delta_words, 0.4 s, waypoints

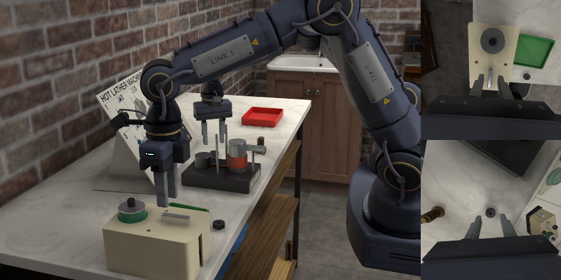R -4 498 1379, 1 100 0, -97 1 -24, 41. L -94 404 809, 0 100 0, 34 1 94, 30. Base. Camera 555, -1 34 94, 100 3 0

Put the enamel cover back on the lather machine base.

R right 0 L down 42 near 1 B500500500
